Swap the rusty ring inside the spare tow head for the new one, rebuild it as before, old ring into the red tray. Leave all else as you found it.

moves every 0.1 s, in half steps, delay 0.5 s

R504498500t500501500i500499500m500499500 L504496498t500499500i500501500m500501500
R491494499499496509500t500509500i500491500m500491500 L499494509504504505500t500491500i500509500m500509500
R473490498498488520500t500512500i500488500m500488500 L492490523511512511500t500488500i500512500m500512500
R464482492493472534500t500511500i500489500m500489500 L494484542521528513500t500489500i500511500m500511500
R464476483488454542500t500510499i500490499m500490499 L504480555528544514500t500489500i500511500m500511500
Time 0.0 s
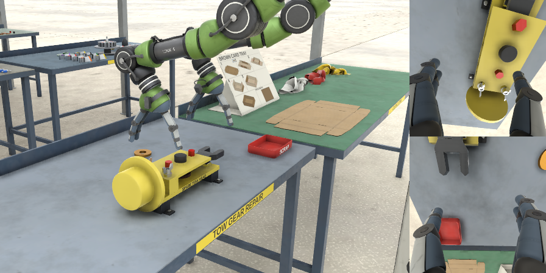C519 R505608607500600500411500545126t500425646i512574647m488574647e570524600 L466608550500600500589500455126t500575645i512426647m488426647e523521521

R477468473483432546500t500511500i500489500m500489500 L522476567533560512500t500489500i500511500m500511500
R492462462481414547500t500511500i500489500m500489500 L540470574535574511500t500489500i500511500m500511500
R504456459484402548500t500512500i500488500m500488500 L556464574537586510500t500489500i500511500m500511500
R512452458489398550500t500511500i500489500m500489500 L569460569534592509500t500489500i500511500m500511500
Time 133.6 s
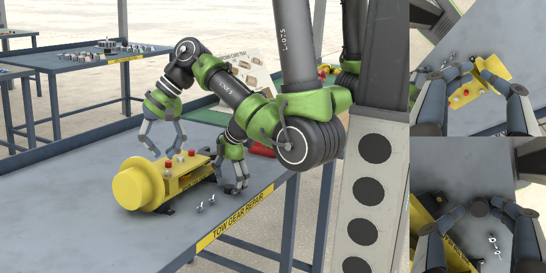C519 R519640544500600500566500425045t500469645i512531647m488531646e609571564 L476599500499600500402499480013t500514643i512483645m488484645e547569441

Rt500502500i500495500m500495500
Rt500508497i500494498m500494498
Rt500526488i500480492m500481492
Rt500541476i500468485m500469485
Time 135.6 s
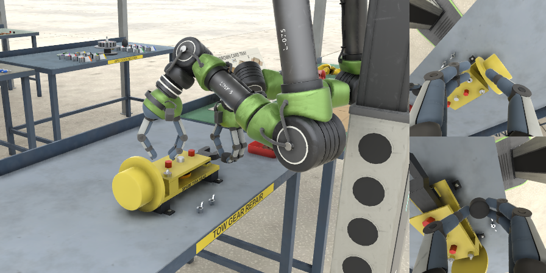C519 R513613544500600500566500425024t500480643i512522646m488521646e605572561 L476599500499600500402499480026t500523645i512479647m488479646e547569441

R431510512
R462518506
R483518503
hold
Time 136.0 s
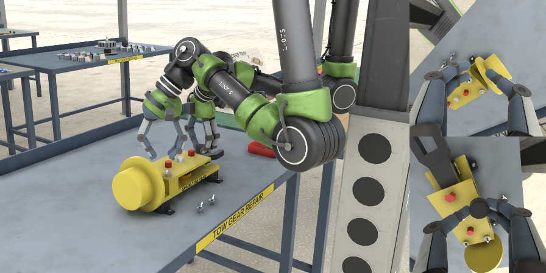C519 R493611547500600500566500425024t500480643i512522646m488521646e586574554 L475599500499600500402499480026t500523645i512479647m488479646e547569441

hold
hold
hold
hold
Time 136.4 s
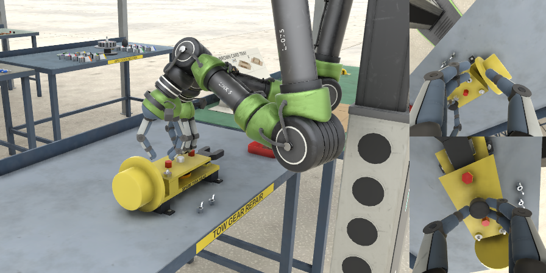C519 R483613549500600500566500425024t500480643i512522646m488521646e578573553 L475599500499600500402499480026t500523645i512479647m488479646e547569441

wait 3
R503506501495500496500
R501512502489500493500t500538477i500462480m500464481
R501520502489500493500
R501524502
R503528501
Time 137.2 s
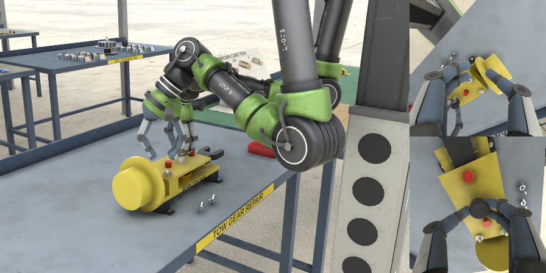C519 R483614549500600500566500425024t500480643i512522646m488521646e578573553 L475599500499600500402499480026t500523645i512479647m488479646e547569441

R503530501
R503530501
R503528501
R503528501
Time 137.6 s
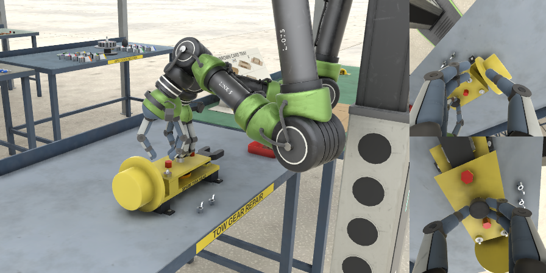C519 R483617549503600495566494425024t500480643i512522646m488521646e577573553 L475599500499600500402499480026t500523645i512479647m488479646e547569441

Rt500540475i500464482m500465483
hold
hold
hold
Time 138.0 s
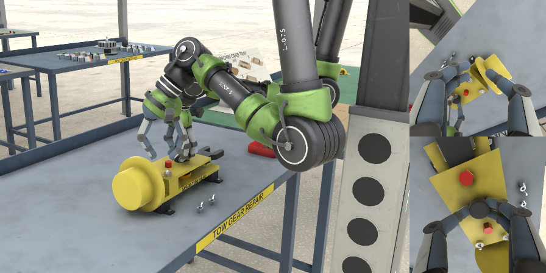C519 R483619549503600495566494425024t500480643i512521646m488521645e577573553 L476598500499600500402499480027t500523645i512479647m488479646e547569441

hold
R503516501
R503508501
R503502501
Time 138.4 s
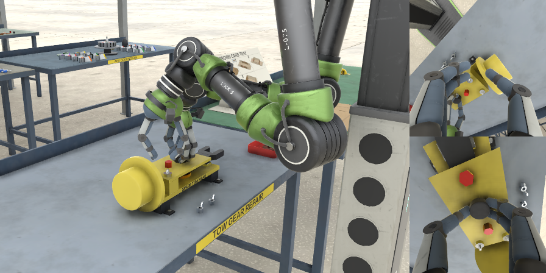C519 R483620549503600495566494425024t500481642i512522646m488522645e577573553 L476599500499600500402499480027t500523645i512479647m488479646e547569441

R503496501
R503494501
hold
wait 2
Rt500531483i500471488m500472488 L513500506499506498500
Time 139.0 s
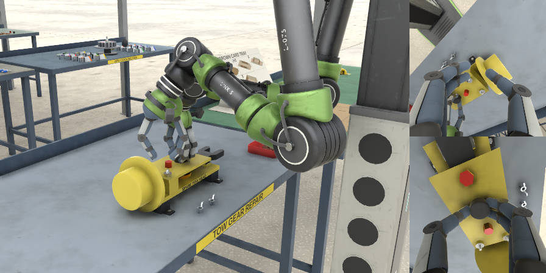C519 R483620549504600494566493425024t500481642i512522646m488522645e577573553 L476599500499600500402499480027t500523645i512479647m488479646e547569441

R503492501t500511496i500490497m500490497 L524500518499514498500
R503476501t500499500i500501500m500501500 L545502534500526496500
R505454501t500498500i500502500m500502500 L563502549501536495500
R511430507t500498500i500502500m500502500 L582504563500548493500
R524416518t500497500i500503500m500503500 L593504574499556491500
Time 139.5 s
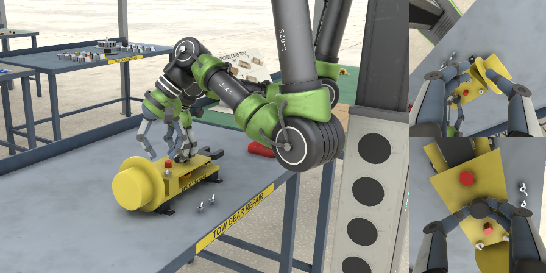C519 R483620549504600495566493425024t500481642i512522646m488522646e577573553 L475599500499600500402499480027t500523645i512479647m488479646e547569441

R549430537503500501500t500492501i500507500m500507500 L598506578498560489500
R573446559t500491502 L595510577498558489500
R603462584504500502500t500492502 L585530569498552489500
R626468599505500504500 L575554558499544491500
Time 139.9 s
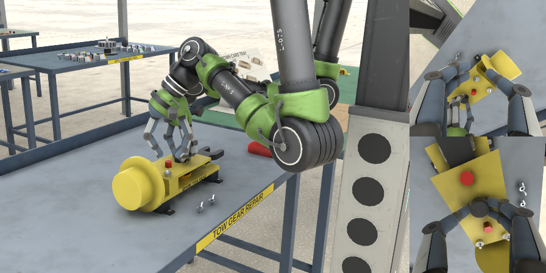C519 R483614550503600495566494425029t500478643i512525646m488524646e577573553 L484599507502600500400502498027t500523645i512479647m488479646e544569438

R633470604506500503500i500501500 L553586541499532494500
R627470598506500503500 L535610524501520497500
R603476579506500503500 L517624509
R574482557 L505624501
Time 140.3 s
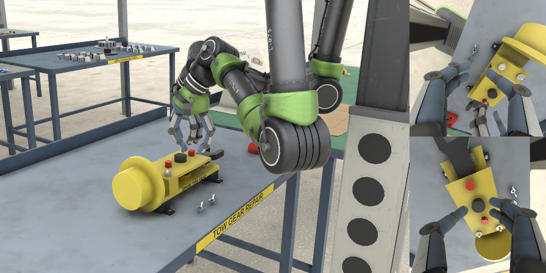C519 R490605555503600496566495425042t500471644i512530647m488530646e585573555 L497600517506600498403507525027t500523645i512479647m488479646e537569437

R544490532 L502602499
Rm500501500 L501576497502500499500
L499544498
hold
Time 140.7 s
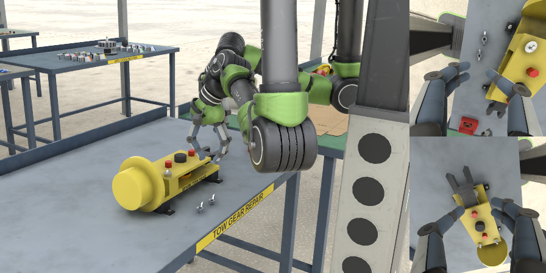C519 R510600572500600498566498425046t500468645i512532647m488531646e605572554 L505614524508600495410510541027t500523645i512479647m488479646e534569435

hold
L502502499
hold
R500500500t500499500
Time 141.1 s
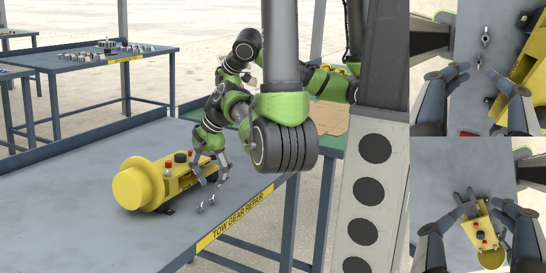C519 R518599577500600500566500425047t500468645i512532647m488532646e610571552 L505629524509600496410510542027t500523645i512479647m488479646e534569435

hold
hold
hold
L502508499500496500500
L503520501500492500500
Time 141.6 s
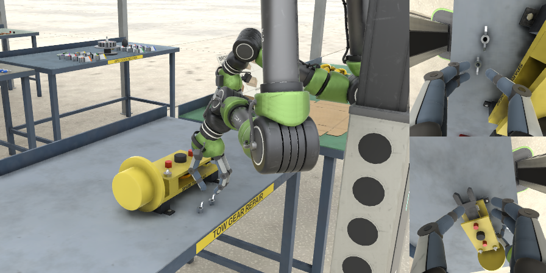C519 R518599577500600500566500425047t500467645i512532647m488532646e610571552 L505631524509600496410510542027t500523645i512479647m488479646e534569434

L503532501499492498500
L501538502499494498500
L500538500500496500500
L502534499
L502524499
hold
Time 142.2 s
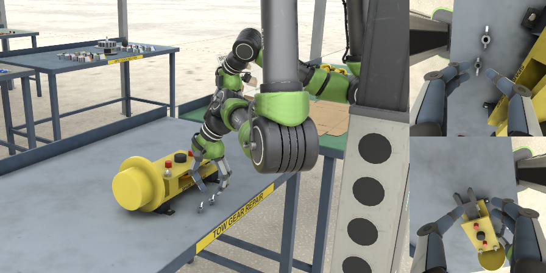C519 R518599577500600500566500425047t500467645i512532647m488532646e610571552 L505634524509599496409510540027t500523645i512479647m488479646e534569435

L500506500500500500500
hold
hold
L502500499
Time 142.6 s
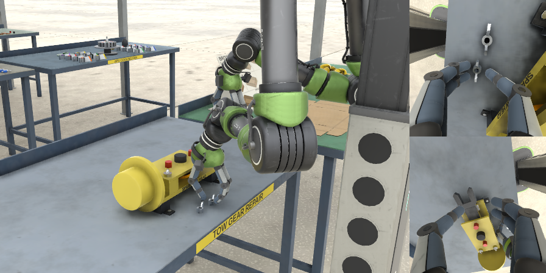C519 R517599577500600500566500425047t500467645i512532647m488532646e610571552 L505639524510599496408510538027t500523645i512479647m488479646e534569436

Lt500497500i500504500m500504500
Lt500496500i500505500
Li500505500m500504500
Lt500496500i500505500m500504500
Lt500496500i500505500m500504500
Lt500496500i500505500m500504500
Lt500496500i500505500m500505500
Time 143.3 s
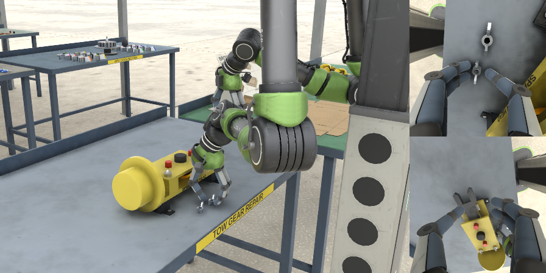C519 R518599577500600500566500425047t500467645i512532647m488532646e610571552 L505640524510599496408510538022t500520645i512481647m488481646e534569436

Lt500496500i500505500m500504500
Lt500496500i500505500m500505500
Lt500501500i500500499m500502500
Lt500497498i500503498m500503498
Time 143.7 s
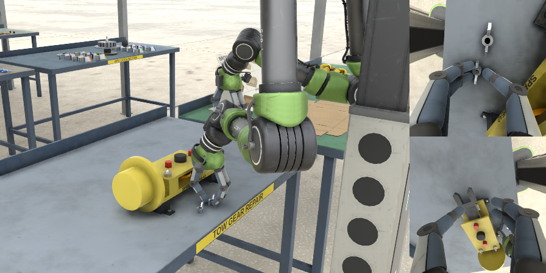C519 R518599577500600500566500425047t500467645i512532647m488532646e610571552 L505640524510599496408510538012t500516645i512487647m488486646e534569436

Lt500492496i500506497m500505497
L502498499t500488495i500508497m500507497
L500486500t500493497i500506498m500504498
L500468500t500494498m500504499
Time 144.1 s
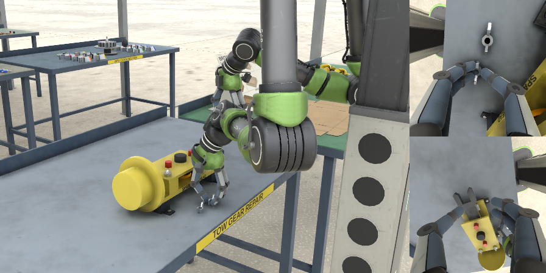C519 R518599577500600500566500425047t500467645i512532647m488532646e610571552 L505640524510599496408510538008t500514646i512489647m488489647e534569436

L500444500
L502420499m500505498
L502396499
L496380500
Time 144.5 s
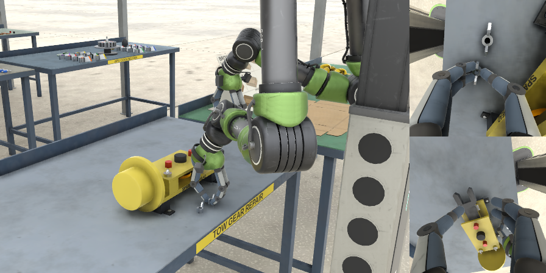C519 R517599577500600500566500425047t500467645i512532647m488532646e610571552 L505639524510599496408510538006t500512644i512490646m488489646e534569436

L472384504t500493498i500506498m500506498
L440398509t500492497i500507497
L401432516t500491496i500508497m500507497
L370462522500502500500
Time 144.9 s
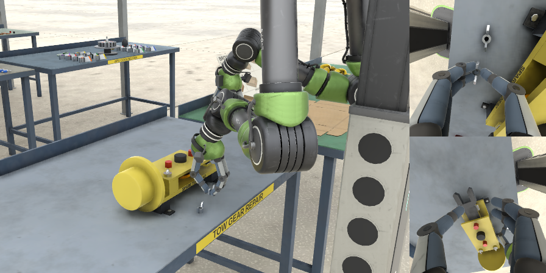C519 R517599577500600500566500425047t500467645i512532647m488532646e610571552 L505629524509599496408510538006t500513645i512490646m488489646e534569435

L345486527
L334494528
L344498525
L369500520
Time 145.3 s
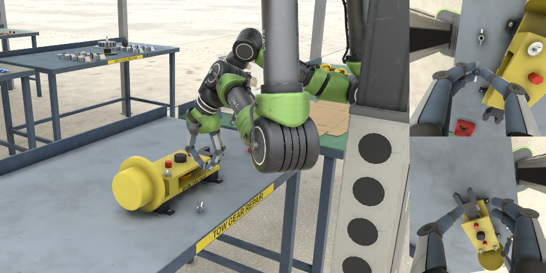C519 R518599577500600500566500425047t500467645i512532647m488532646e610571552 L498612525510599496408510538006t500512645i512490646m488489646e536571440

L408508513499502503500
L444514507
R503498498 L473514502
hold
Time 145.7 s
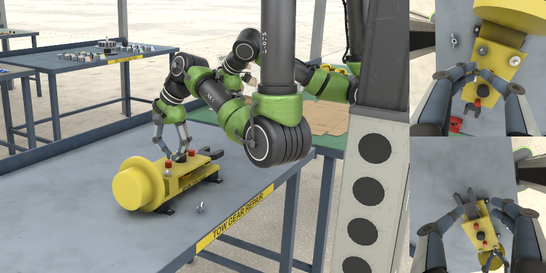C519 R517599577500600500566500425047t500467645i512532647m488532646e610571552 L474610530511599496408511539005t500512644i512490646m488489646e533573457

hold
hold
hold
hold
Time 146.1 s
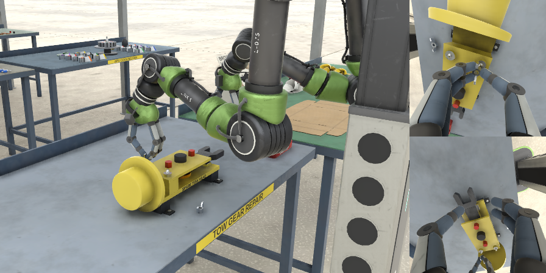C519 R517599577500600500566500425047t500467645i512532647m488532646e610571552 L461612532510599496409511539005t500512644i512490646m488489646e527574464

hold
hold
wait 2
L503502501
L503506501502500499500
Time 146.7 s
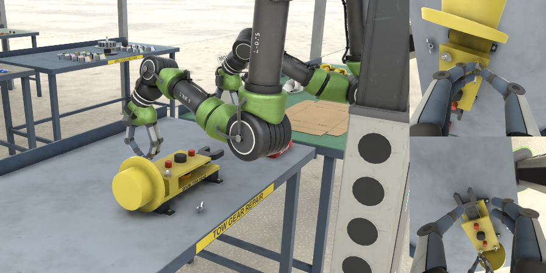C519 R518599577500600500566500425047t500467645i512532647m488532646e610571552 L461613532509599496409510539005t500512644i512490646m488489646e527574464

L503506501
hold
L502506499
L502508499
L502512499
L502510499
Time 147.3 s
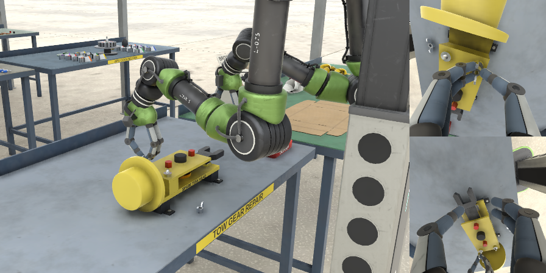C519 R517599577500600500566500425047t500467645i512532647m488532646e610571552 L461614532510599496409511540005t500512644i512490646m488489646e527574464

L502508499
hold
hold
hold
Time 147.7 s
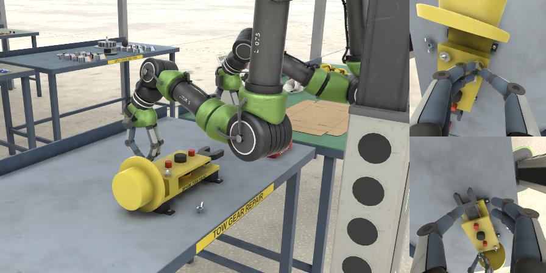C519 R518599577500600500566500425047t500467645i512532647m488532646e610571552 L461615532510599496409511540005t500512644i512490646m488489646e528574464

hold
hold
hold
Lt500496499i500504499m500504499
Lt500501500i500501500m500501500
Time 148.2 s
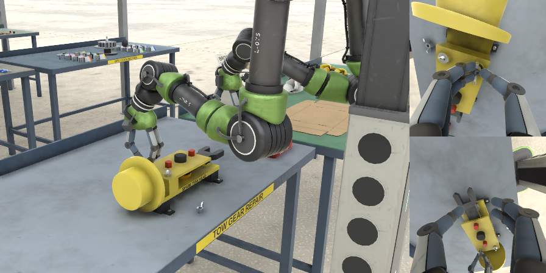C519 R518599577500600500566500425047t500467645i512532647m488532646e610571552 L461616532510599496409511540008t500514645i512489647m488488646e528574463

Lt500502500i500498500m500498500
Lt500503500i500497500m500497500
Lt500503500i500496500m500496500
Lt500508500i500489500m500491500
Lt500510500i500485499m500489500
Lt500509501i500489500
Li500494500m500494500
hold
L505494501497500495500
L510486510493500483500t500501500
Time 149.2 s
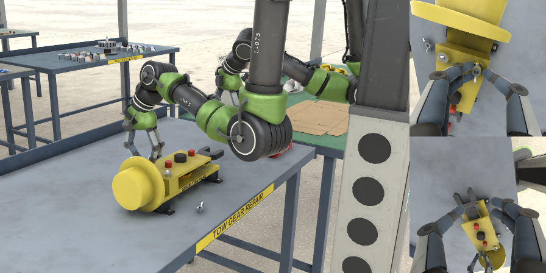C519 R517599578500600500566500425047t500467645i512532647m488532646e610571552 L461616532510599496409511540023t500521645i512480646m488481646e528574463

L521480516491500480500
L532482519
L546490508
L557494495
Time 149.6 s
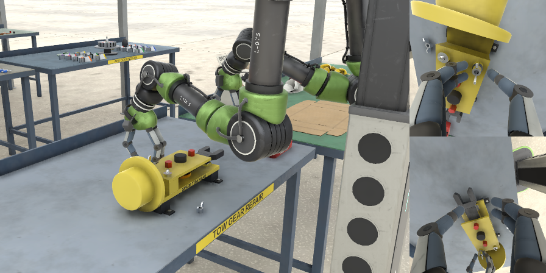C519 R518599577500600500566500425047t500467645i512532647m488532646e610571552 L461616532510599496409511540034t500526646i512474646m488475646e528574464

L554498474
L540498454
L516500443
L486500443t500497499
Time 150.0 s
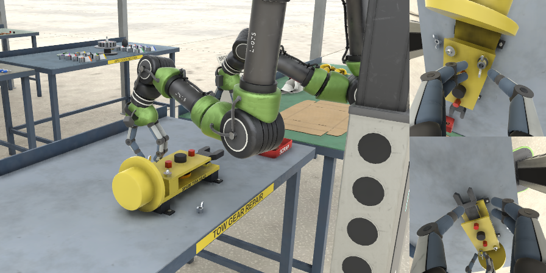C519 R517599578500600500566500425047t500467645i512532647m488532646e610571552 L465613535519598492410520539034t500526646i512474646m488475646e525573467

L462500457
L443502482t500497499
L445502509t500499500
L456502537t500502501
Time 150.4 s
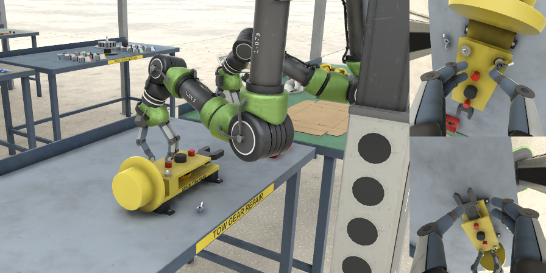C519 R518599577500600500566500425047t500467645i512532647m488532646e610571552 L472613530519598492410520539037t500529646i512474646m488475646e530574461

L481502552t500505502
L512500558t500506502
L538500543
L558498517t500504501
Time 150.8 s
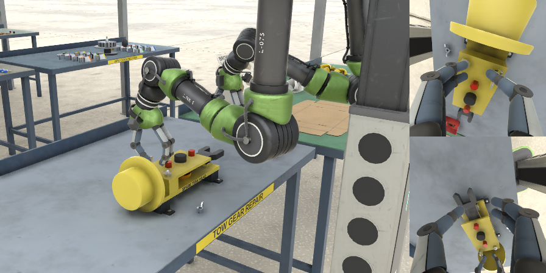C519 R518599578500600500566500425047t500467645i512532647m488532646e610571552 L466613526519598492410521539029t500522644i512474646m488475646e529574462

L557498486t500501500
L543498459t500499500
L516500443t500497499
L485502442t500495499
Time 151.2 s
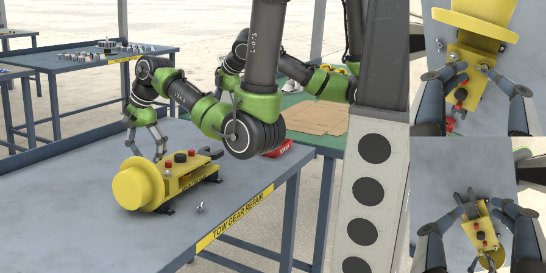C519 R517599577500600500566500425047t500467645i512532647m488532646e610571552 L465614533519598492410521539036t500528646i512474646m488475646e525573467

L459502457t500495499
L442500483t500496499
L443502510
L456502537
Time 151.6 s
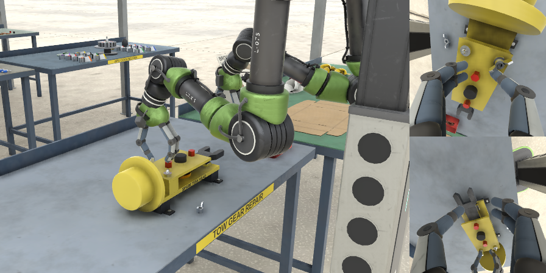C519 R518599578500600500566500425047t500467645i512532647m488532646e610571552 L472613530519598492410520539039t500531646i512474646m488475646e530574461

L481502552t500505501
L514500557t500506501
L540498542t500506501
L558498517t500504501
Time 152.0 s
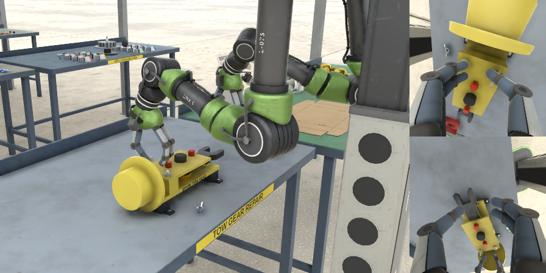C519 R518599578500600500566500425047t500467645i512532647m488532646e610571552 L466613526519598492410521539029t500521644i512474646m488475646e529574462

L557498486t500501501
L543500459
L515500445t500497500
L485500442t500495499
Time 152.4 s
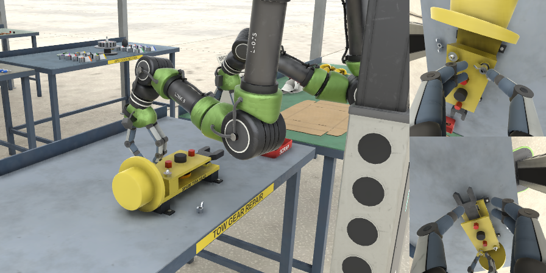C519 R517599577500600500566500425047t500467645i512532647m488532646e610571552 L465614533519598492410521539036t500528645i512474646m488475646e525573467

L459500457t500494499
L442500480
L443502510t500498500
L456502537
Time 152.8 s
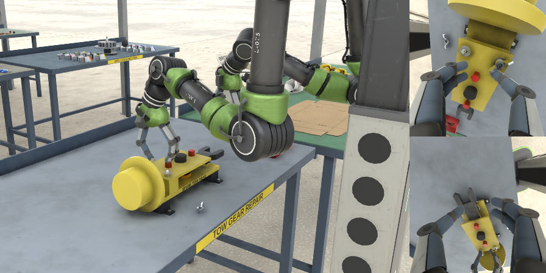C519 R518599578500600500566500425047t500467645i512532647m488532646e610571552 L472614529519598492410520539038t500530646i512474646m488475646e530574461

L481502552t500504501
L512500558t500505501
L538500543t500506501
L558498517
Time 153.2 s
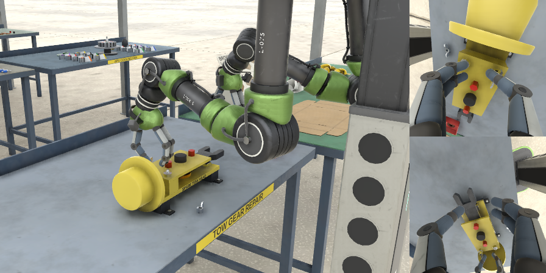C519 R518599577500600500566500425047t500467645i512532647m488532646e610571552 L466614526519598492410521539029t500522645i512474646m488475646e529574462

L558498488
L543498459
L517500444t500497499
L485500442t500496499
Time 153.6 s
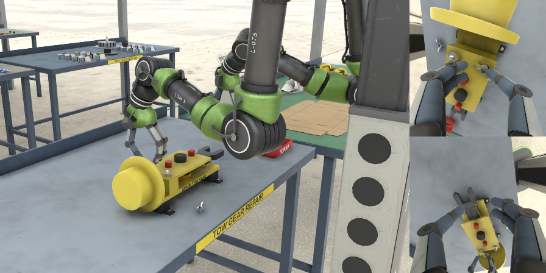C519 R517599577500600500566500425047t500467645i512532647m488532646e610571552 L465614533519598492410521539035t500527646i512474646m488475646e525573467

L459502457t500495499
L443502482
L443502510t500498500
L456502537t500502501
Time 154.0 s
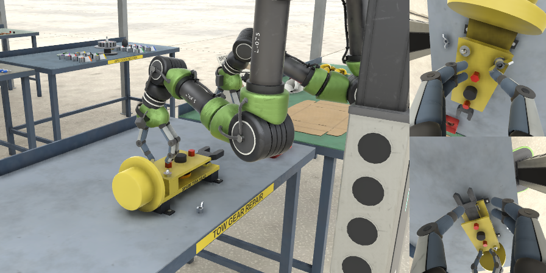C519 R518599578500600500566500425047t500467645i512532647m488532646e610571552 L472614530519598492410520539039t500531646i512474646m488475646e530574461

L481502552t500504501
L511500556t500506501
L533498546
L542498525t500504501
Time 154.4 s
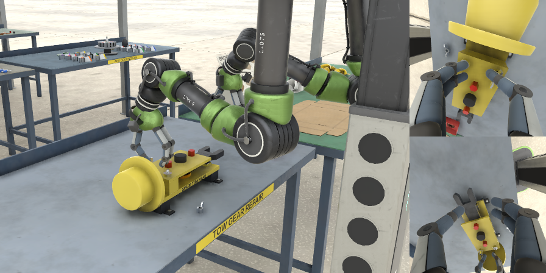C519 R518599578500600500566500425047t500467645i512532647m488532646e610571552 L466614526519598492410521539030t500522644i512474646m488475646e529574462

L541498507
L536498491t500499500
L529500481
L523500475t500496499
